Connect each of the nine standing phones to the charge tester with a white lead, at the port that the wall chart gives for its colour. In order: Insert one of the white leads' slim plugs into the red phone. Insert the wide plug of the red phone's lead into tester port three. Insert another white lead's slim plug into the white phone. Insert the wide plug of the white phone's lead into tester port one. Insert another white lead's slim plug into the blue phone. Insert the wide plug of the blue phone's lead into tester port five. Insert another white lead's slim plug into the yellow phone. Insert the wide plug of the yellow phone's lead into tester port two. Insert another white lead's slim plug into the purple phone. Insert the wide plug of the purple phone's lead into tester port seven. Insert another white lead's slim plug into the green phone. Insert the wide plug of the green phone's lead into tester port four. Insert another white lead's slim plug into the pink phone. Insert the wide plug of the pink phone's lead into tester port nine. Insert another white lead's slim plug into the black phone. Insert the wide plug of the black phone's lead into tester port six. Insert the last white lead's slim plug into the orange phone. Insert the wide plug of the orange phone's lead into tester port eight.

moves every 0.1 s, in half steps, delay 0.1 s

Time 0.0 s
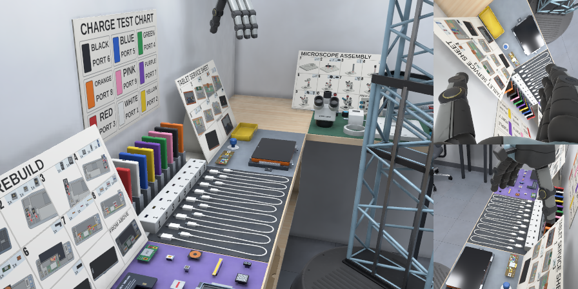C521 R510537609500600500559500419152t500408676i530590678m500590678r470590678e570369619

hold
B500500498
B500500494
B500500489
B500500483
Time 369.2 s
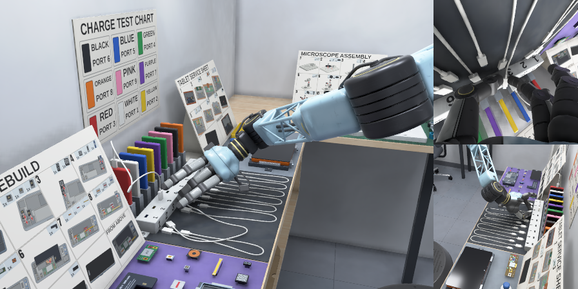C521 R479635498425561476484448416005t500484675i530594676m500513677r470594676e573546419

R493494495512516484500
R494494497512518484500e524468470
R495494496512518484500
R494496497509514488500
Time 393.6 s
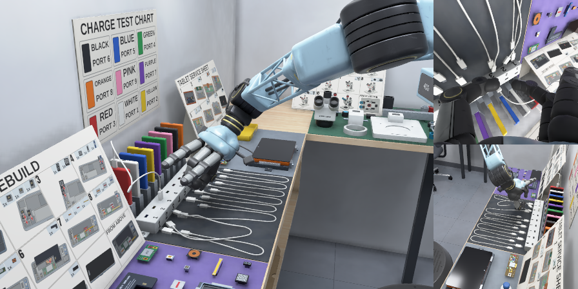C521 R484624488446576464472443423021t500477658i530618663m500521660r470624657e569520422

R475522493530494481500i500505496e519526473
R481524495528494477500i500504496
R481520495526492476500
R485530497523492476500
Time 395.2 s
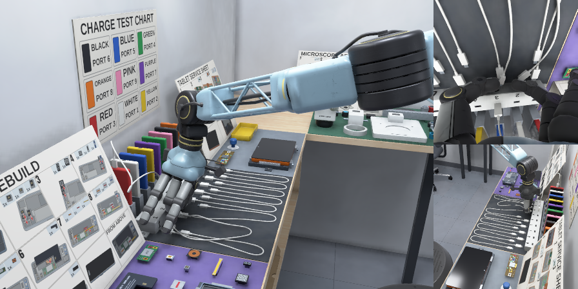C521 R476640486481598494466488407021t500477658i530624657m500521660r470624657e572534419

R500512500
R500506500
hold
hold
hold
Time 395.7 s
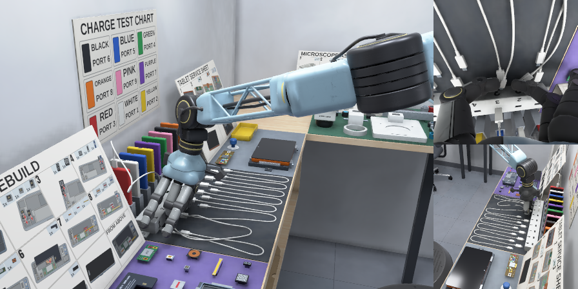C521 R476642486481598494466488407020t500477657i530624657m500521660r470624657e572536419

Rt500503500m500497500
Rt500504500m500495500
hold
R500500500t500503501m500495500
Rt500503501m500495500
Rm500495500
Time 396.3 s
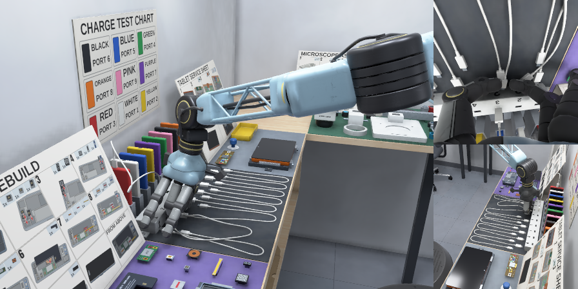C521 R476642486481598494466488407012t500481657i530624657m500516660r470624657e572536419

Rt500504500m500495500
Rt500504500m500495500
Rt500500499m500498499
Rt500501498i500496504m500496497r500496504
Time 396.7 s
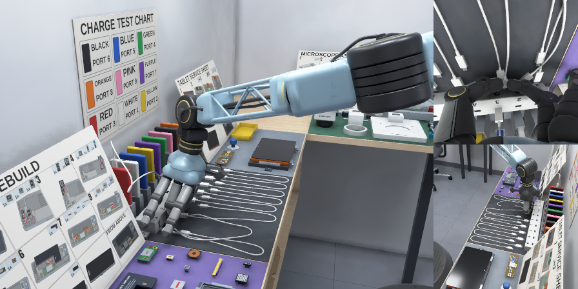C521 R476642486481598494466488407005t500483658i530624657m500512661r470624657e572536419

R501502502i500493506r500494505
Rt500504499i500493506m500495498r500493506
Rt500504499i500493505r500492506
R501500502t500504498i500492506m500494497r500492506
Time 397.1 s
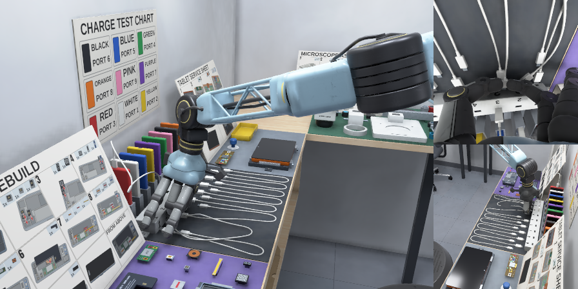C521 R476642487481598494466488407005t500483657i530619662m500511660r470619662e572536419

Rt500504498i500492506m500493497r500492506
R502502503t500505497i500492505m500492496r500492505
Ri500492505r500492505
Ri500492505r500492505
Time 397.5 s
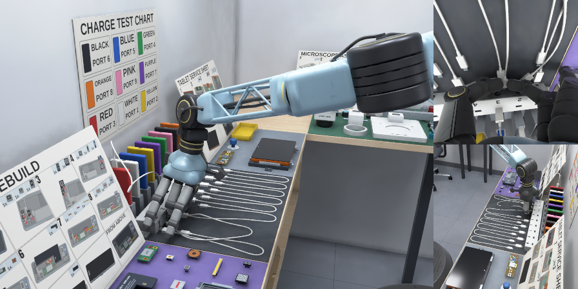C521 R477642487481598494466488407005t500483658i530610668m500512660r470611668e572535419

R501500502i500492505r500492505
hold
R502498503
R500494504i500498501r500492505
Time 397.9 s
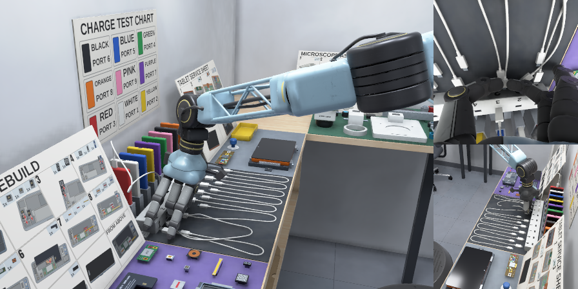C521 R477642487481598494466487407005t500483658i530601674m500511660r470609669e572535419

R500490504
R502486503
R501482502
R499480503e504496495
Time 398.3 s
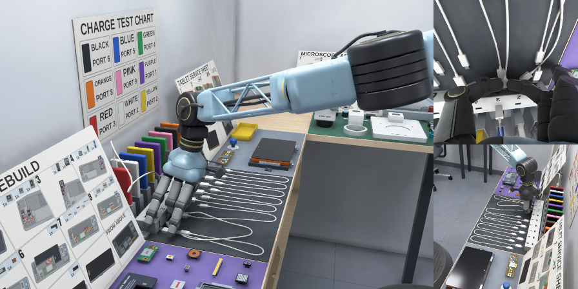C521 R477640487481598494466488407005t500483658i530599675m500511660r470606671e572534419

R499478503i500499500
R500478500
R499482498i500498500r500497501
Ri500497501
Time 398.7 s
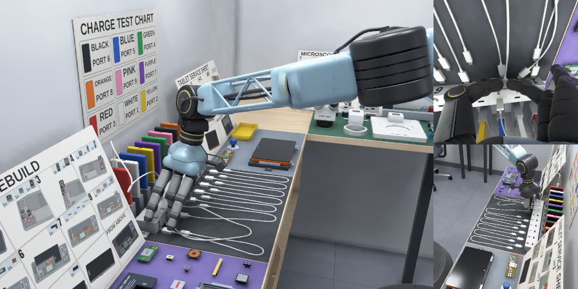C521 R477635487481598494466488407005t500483658i530598675m500511660r470601674e572532418

hold
Ri500498501r500497501
Rr500496502
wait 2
R500492504498506513500
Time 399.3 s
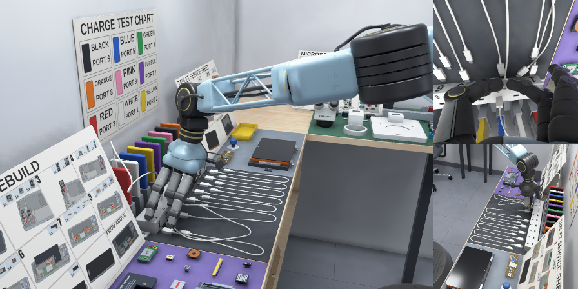C521 R477635487481598494466488407005t500483658i530595676m500511660r470595676e572532418

R500484509495512528500
R500484516495514532500
R498494522498514533500e525506475
R495502524498514533500e524524477
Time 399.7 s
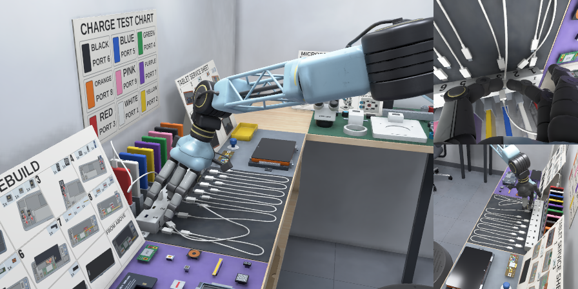C521 R476632489463593493461478410005t500483658i530595676m500511660r470595676e575529415

R494506522501514534500e529538474
R494510517504516535500
R495516512504516532500
R497510506505510520500
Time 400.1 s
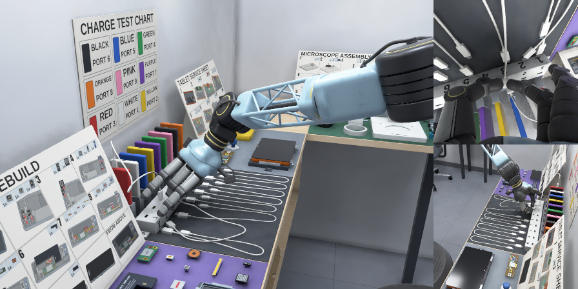C521 R474633494442581499458469415005t500483658i530595676m500511660r470595677e581536410

R499506503
R506506499t500504498m500493497
R511508496t500503499i500501499m500495498r500501499
R511508496t500502499i500506497m500496498r500505497
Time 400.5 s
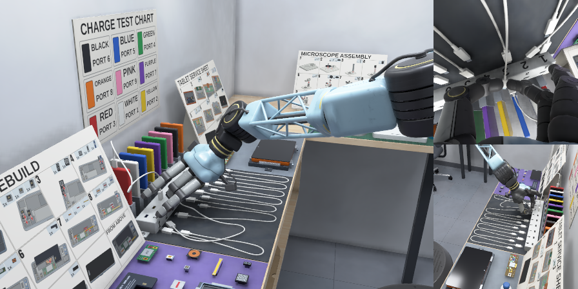C521 R474635494437577502457468416005t500483658i530595676m500511660r470595676e584541407

R509508500i500508496r500508496
R504504500i500509496r500509495
R502500499i500507497r500507496
hold
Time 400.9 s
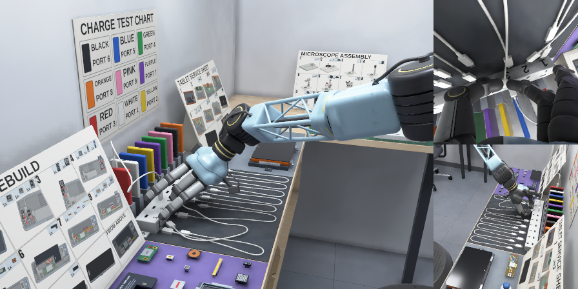C521 R476636494437577503457468416005t500483658i530603672m500511660r470603672e586542406

hold
hold
R500504500i500501499r500502499
R500508500
hold
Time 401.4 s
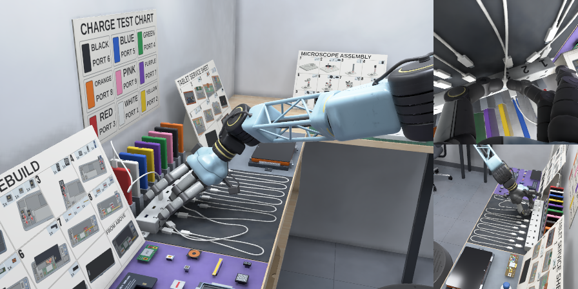C521 R476637494437577503457468416005t500483658i530606671m500511660r470606670e586542406

hold
hold
Rt500501499m500498499
Rt500500499m500499500
Rt500499500m500501500
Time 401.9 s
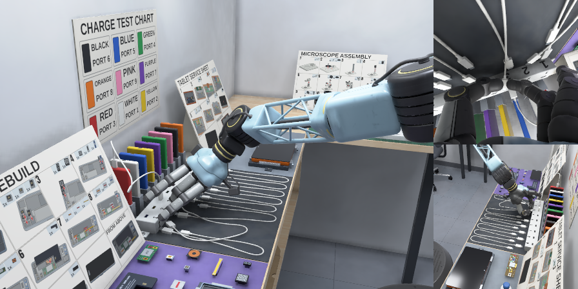C521 R476637494437577503457468416005t500483658i530607670m500511660r470607670e586542407

Rt500499500
Rt500498500m500502500
Rt500496500i500507495m500506500r500507495
Rt500493500i500512492m500509500r500512492
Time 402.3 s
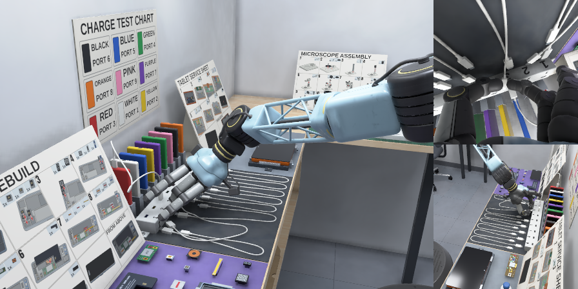C521 R476637494437577503457468416006t500482658i530607670m500512660r470607670e586542407

Rt500493500i500513490m500509500r500512491
Rt500496500i500510492r500510493
Ri500505495r500507494
Ri500503497
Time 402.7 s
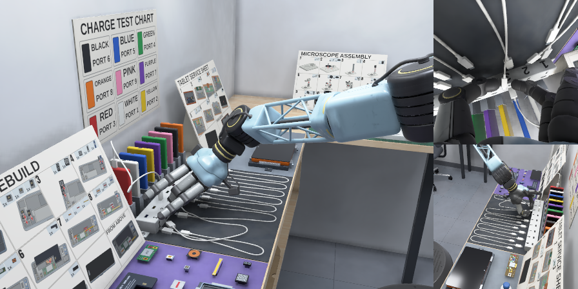C521 R476637494437577503457468416022t500476658i530619662m500521660r470620661e586542407

Ri500506495
Rr500505496
Rr500505496
R504496500
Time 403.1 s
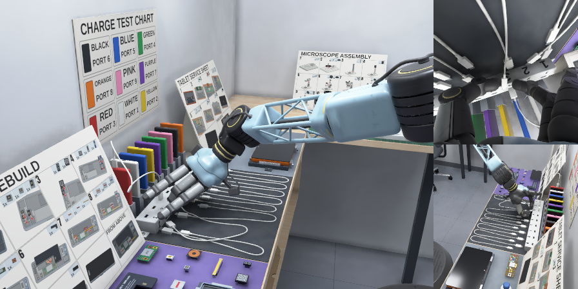C521 R476637494437577503457468416023t500475658i530621660m500522661r470620661e586542407

R510490501r500503497e508500493
R518478499i500501499e512492489
R527468499e512482489
R525470500e512482489
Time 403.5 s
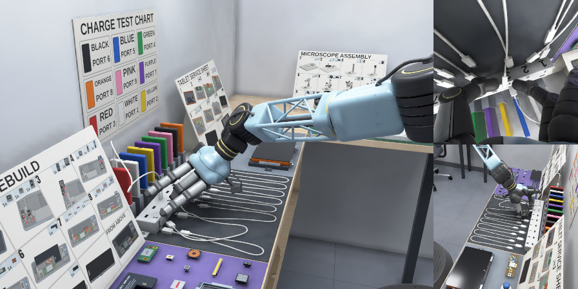C521 R478635494437577502457468416023t500475658i530624658m500522661r470624657e587541405

hold
hold
hold
hold
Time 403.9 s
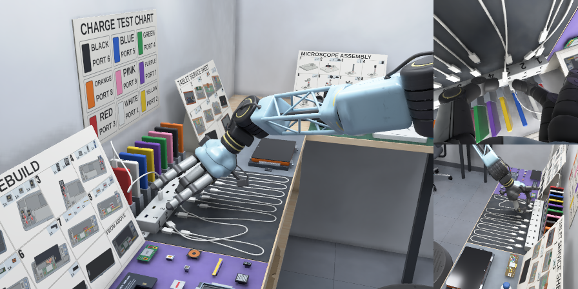C521 R481631493437577502457468416023t500475658i530623658m500522661r470625657e589539404

Rt500498503m500503502
Rt500485513m500517512
Rt500460521m500542520
R500498500t500446517m500556516
Rt500447506m500550505
